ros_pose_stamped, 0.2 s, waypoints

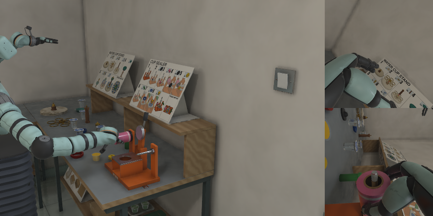R 571 -320 151, 72 28 -63, 1 91 41, 46, tips 13 9 105, 18 68 105, 4 68 105. L 447 328 597, 87 -47 -15, -47 -88 4, 81, tips 13 10 103, 18 -89 104, 3 -89 105. Base. Camera -50 -1712 731, 51 82 -27, 85 -53 0
right_pose: {position: {x: 0.5711, y: -0.3195, z: 0.1511}, orientation: {x: 0.085, y: 0.899, z: 0.192, w: 0.384}}
right_gripper: {position: 0.0462}
right_thumb: {thumb_x: 0.0130, thumb_y: 0.0093, thumb_z: 0.1048}
right_index: {index_x: 0.0180, index_y: 0.0682, index_z: 0.1054}
right_middle: {middle_x: 0.0038, middle_y: 0.0680, middle_z: 0.1053}
left_pose: {position: {x: 0.4473, y: 0.3275, z: 0.5974}, orientation: {x: 0.737, y: -0.171, z: 0.631, w: 0.171}}
left_gripper: {position: 0.0806}
left_thumb: {thumb_x: 0.0127, thumb_y: 0.0103, thumb_z: 0.1033}
left_index: {index_x: 0.0178, index_y: -0.0890, index_z: 0.1043}
left_middle: {middle_x: 0.0034, middle_y: -0.0895, middle_z: 0.1053}
base: {forward: 0.0000, left: 0.0000, turn_left: 0.000}

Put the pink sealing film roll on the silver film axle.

right_pose: {position: {x: 0.5743, y: -0.3199, z: 0.1526}, orientation: {x: 0.086, y: 0.899, z: 0.190, w: 0.385}}
right_gripper: {position: 0.0313}
right_thumb: {thumb_x: 0.0145, thumb_y: 0.0374, thumb_z: 0.0987}
right_index: {index_x: 0.0171, index_y: 0.0505, index_z: 0.1025}
right_middle: {middle_x: 0.0042, middle_y: 0.0563, middle_z: 0.1025}
left_pose: {position: {x: 0.4467, y: 0.3275, z: 0.5976}, orientation: {x: 0.737, y: -0.171, z: 0.631, w: 0.171}}
base: {forward: 0.0000, left: 0.0002, turn_left: 0.000}
